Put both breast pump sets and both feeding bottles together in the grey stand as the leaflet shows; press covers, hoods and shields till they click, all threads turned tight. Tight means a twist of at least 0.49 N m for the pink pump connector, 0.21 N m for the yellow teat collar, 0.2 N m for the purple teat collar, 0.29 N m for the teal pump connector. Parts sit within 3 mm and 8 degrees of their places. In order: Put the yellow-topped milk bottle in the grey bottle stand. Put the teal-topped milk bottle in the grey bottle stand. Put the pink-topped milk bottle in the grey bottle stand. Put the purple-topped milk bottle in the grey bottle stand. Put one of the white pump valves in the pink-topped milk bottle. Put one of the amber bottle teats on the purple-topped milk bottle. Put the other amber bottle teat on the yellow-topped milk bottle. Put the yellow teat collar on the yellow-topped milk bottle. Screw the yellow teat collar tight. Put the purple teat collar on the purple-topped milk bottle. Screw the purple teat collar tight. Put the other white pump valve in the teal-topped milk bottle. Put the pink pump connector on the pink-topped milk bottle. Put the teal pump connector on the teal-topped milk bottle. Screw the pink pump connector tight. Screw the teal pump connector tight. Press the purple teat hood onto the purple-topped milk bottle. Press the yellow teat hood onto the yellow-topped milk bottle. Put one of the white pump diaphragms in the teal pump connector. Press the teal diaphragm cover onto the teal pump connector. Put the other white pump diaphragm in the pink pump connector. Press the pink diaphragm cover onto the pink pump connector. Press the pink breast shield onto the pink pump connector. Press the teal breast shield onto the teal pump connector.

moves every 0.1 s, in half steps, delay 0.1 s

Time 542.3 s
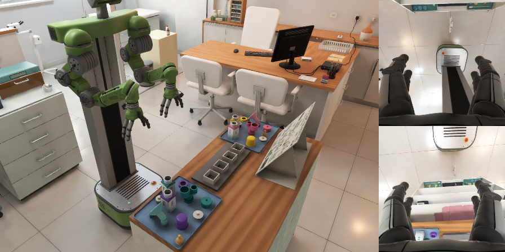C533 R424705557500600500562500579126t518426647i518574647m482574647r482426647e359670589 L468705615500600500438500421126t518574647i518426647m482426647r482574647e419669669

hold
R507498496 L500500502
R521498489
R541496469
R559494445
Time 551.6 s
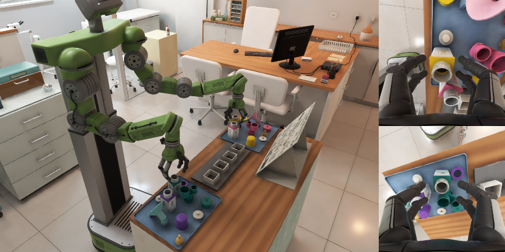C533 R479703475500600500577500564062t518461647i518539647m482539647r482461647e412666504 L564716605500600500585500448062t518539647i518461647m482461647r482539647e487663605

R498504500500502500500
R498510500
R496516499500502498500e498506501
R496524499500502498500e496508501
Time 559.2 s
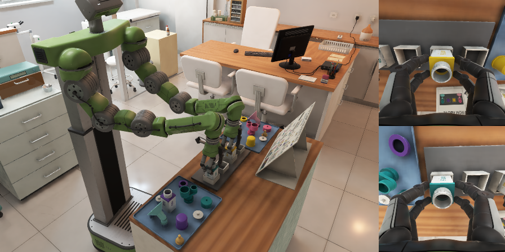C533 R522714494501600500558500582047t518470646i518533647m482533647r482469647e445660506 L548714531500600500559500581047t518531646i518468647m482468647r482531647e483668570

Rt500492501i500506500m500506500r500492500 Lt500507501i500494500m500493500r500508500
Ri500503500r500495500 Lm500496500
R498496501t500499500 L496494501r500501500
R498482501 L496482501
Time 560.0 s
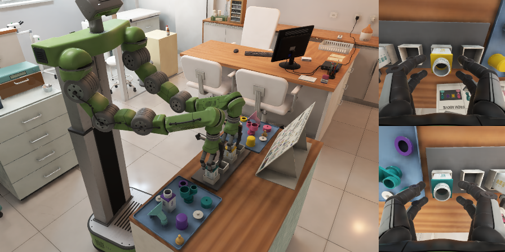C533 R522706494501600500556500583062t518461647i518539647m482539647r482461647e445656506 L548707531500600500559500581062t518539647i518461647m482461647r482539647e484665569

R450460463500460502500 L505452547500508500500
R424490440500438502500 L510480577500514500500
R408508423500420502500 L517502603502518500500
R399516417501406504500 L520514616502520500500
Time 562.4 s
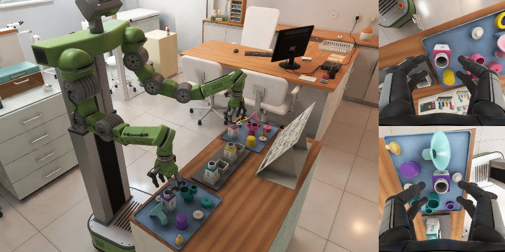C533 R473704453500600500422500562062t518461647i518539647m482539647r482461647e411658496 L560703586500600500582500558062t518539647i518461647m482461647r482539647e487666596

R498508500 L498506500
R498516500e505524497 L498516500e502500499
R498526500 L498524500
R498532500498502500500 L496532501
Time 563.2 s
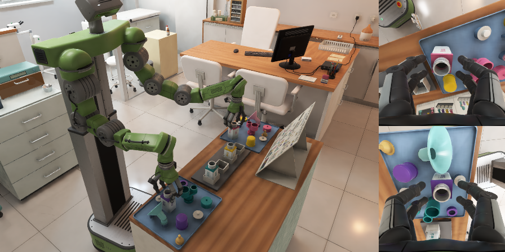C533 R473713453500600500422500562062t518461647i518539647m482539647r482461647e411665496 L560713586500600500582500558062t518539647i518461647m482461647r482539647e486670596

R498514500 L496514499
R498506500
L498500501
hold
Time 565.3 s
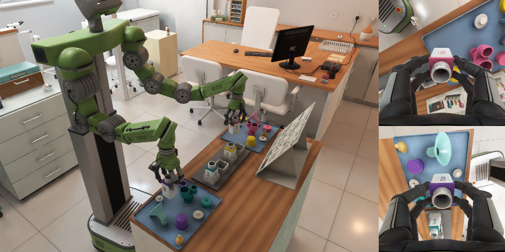C533 R477694454500600500422500562041t518472646i518529647m482529647r482472646e414658494 L559704580500600500591500542041t519527646i518470646m482471646r482528646e487666594

R606440537e580426493 L503484420500584500500e507486479
R617454550500498500500 L501490420500588500500
R614462562499498498500 L501490422500586500500
R606472578499496496500 L498490427500574500500
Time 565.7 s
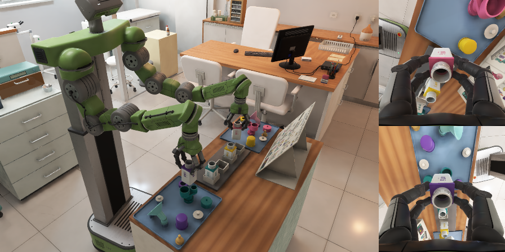C533 R499683463498600500421498561041t518472646i518529647m482529647r482472646e430643493 L561702563500600500598500480041t519527646i518470646m482471646r482528646e489661586

R598482593 L496490435500560500500
R591490599499498496500 L495490453499540498500
R585496604499498498500 L497492472499524498500
R573508613 L497496489
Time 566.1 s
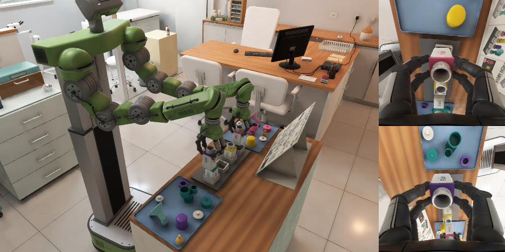C533 R520680482498600500420499560041t518472646i518529647m482529647r482472646e447638499 L561701550500600500583500444041t519527646i518470646m482471646r482528646e490656579

R557522619501498496500
R544534614501498496500
R532544601501498496500 Le504484499
R520564567501498496500
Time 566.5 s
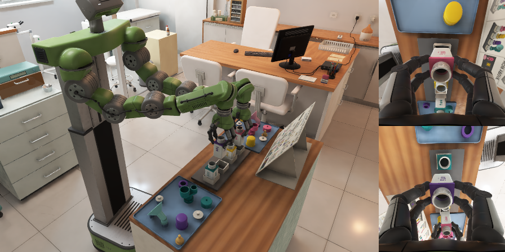C533 R533685506498600499419499558041t518472646i518529647m482529647r482472646e457638510 L561701550500600500582500442041t519527646i518470646m482471646r482528646e490656578

R509578531
R500568510
R496546501 L497498497
R494524499
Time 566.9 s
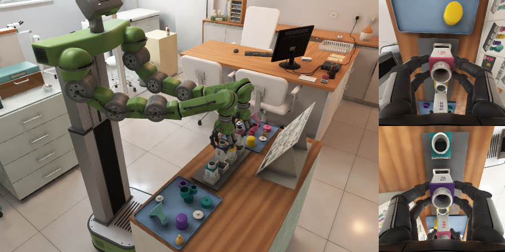C533 R535698513499600500418499558041t518472646i518529647m482529647r482472646e459645515 L561701549500600500582500442041t519527646i518470646m482471646r482528646e490655578

hold
R496498499
hold
hold
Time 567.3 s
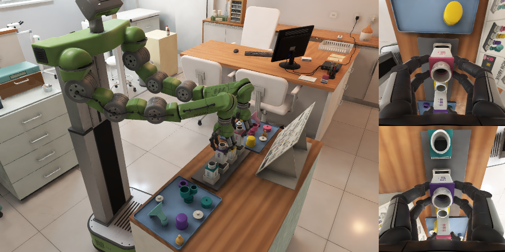C533 R535701513500600500418500558041t518472646i518529647m482529647r482472646e458648515 L561701549500600500582500442041t519527646i518470646m482471646r482528646e490655578

R497502497 L496500499500502500500
R495508497 L499506498
R495516497 L499516498500502502500
R494524499 L496524499
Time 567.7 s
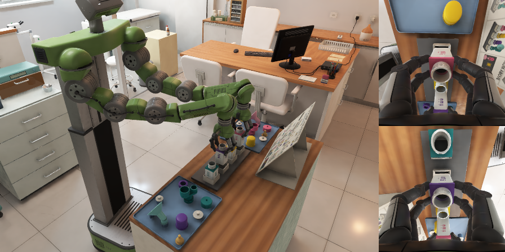C533 R535702513500600500418500558041t518472646i518529647m482529647r482472646e458648515 L561702549500600500581500442041t519527646i518470646m482471646r482528646e491655578

R496532499 L496532499
R496536499 L496536499
R496534499 L496534499
R494528499 L496528501
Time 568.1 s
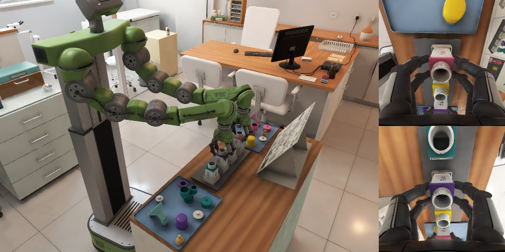C533 R535709513500600500418500558041t518472646i518529647m482529647r482472646e458651515 L561710549499600500581501441041t519527646i518470646m482471646r482528646e491657578

R494520499 L496518501
R494512500 L496510501
R496504501500498498500
L494500500
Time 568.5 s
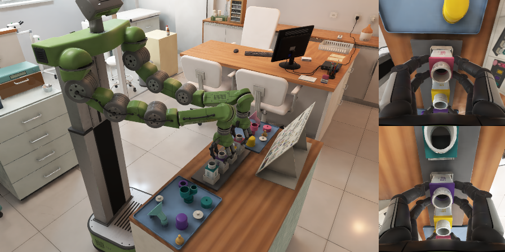C533 R535714513500600500418500558041t518472646i518529647m482529647r482472646e457653515 L561714549499600500581500441041t519527646i518470646m482471646r482528646e490659578

hold
L496498499
hold
hold
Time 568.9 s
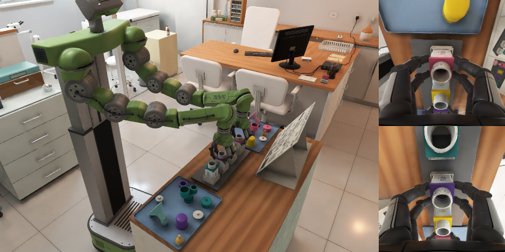C533 R535714513500600500418500557041t518472646i518529647m482529647r482472646e457653515 L561714549499600500581500441041t519527646i518470646m482471646r482528646e490660578

hold
R494498499
R495498497 L496498499
R495498497
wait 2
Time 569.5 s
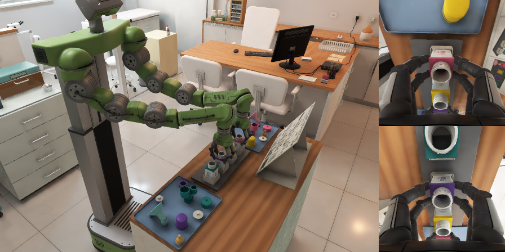C533 R535714512500600500418500557041t518472646i518529647m482529647r482472646e457654514 L561714549499600500581500441041t519527646i518470646m482471646r482528646e490659578

Rt500518494i500473491m500473491r500526491 Lt500482494i500528491m500527491r500474491
Rt500499500i500499500m500499500r500501500 Lt500499500i500501500m500501500r500499500
Ri500501500m500501500r500499500 Lt500501500i500499500m500499500r500501500
Rt500499500i500501500m500501500r500499500 Lt500501500i500499500m500499500r500501500
Rt500499500i500501500m500501500r500499500 Lt500501500i500499500m500499500r500501500
Rt500498500i500502500m500502500r500499500 Lt500502500i500498500m500498500r500502500
Rt500491500i500508500m500508500r500491500 Lt500509500i500492500m500492500r500509500
Rt500491500i500508500m500508500r500490500 Lt500510500i500492500m500492500r500509500
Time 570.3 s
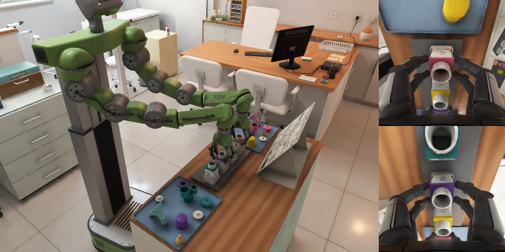C533 R535714512500600500418500557048t518468646i518532647m482532647r482469647e457654514 L561714549499600500581500441048t519531647i518467647m482467647r482531646e490659578

Rt500494500i500506500m500506500r500493500 Lt500507500i500495500m500495500r500507500
hold
R494488500 L496492501
R494472499 L496482501
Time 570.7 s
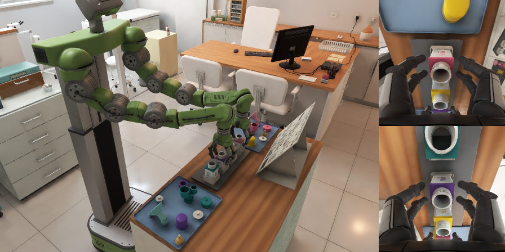C533 R535714512500600500418500557062t518461646i518539647m482539647r482461647e457654514 L561714549499600500581500441063t519539647i518461647m482461647r482539646e490660578

R494448499 L496462501
R493422494 L496438501
R486422480500498500500 L497430505502502500500
R474448456500496502500 L496436516
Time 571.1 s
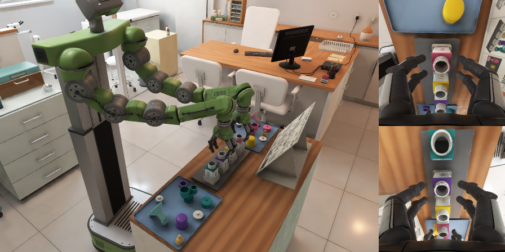C533 R535701512501600500418501557062t518461646i518539647m482539647r482461647e457651514 L561704549500600500581500441063t519539647i518461647m482461647r482539646e490657578

R458484428500492502500 L500458535
R449508401500488502500 L504486557500502500500
R440522386500486502500 L507508578
R437526381500486502500 L509520595500502500500
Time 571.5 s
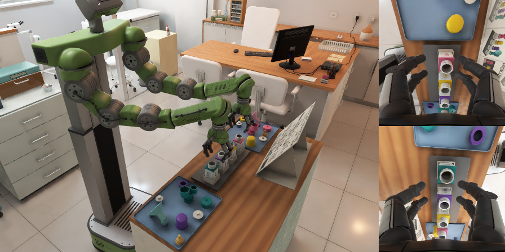C533 R526699495500600500414501551062t518461646i518539647m482539647r482461647e452652507 L562698558500600500580500440063t519539647i518461647m482461647r482539646e491653581

R437528381500484500500 L511526604500504500500
R438528384500482500500 L511526606
R438528384500482502500 L511526606500504498500
R437526381500482502500 L511528604500504498500
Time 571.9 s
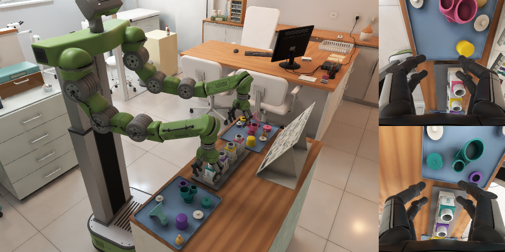C533 R514705469501600500408501540062t518461646i518539647m482539647r482461647e443659496 L565704580500600500579500438063t519539647i518461647m482461647r482539646e491658592

R439526382500482502500 L512528602502504500500
R437528381498484501500 L512526600502504500500
R438528384498484500500 L509528589
R438528384498484500500 L505532571500502498500
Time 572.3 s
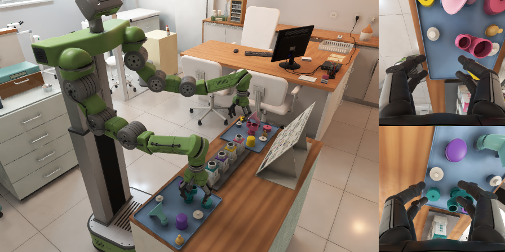C533 R501711444500600500404500528062t518461646i518539647m482539647r482461647e436660485 L568710602499600500577500436063t519539647i518461647m482461647r482539646e492659603

R443524391500486500500 L502526548
R448520402500490500500e488478450 L501520527e502506509
R459516424498494500500 L499512512
R473510450498496500500 L497504503
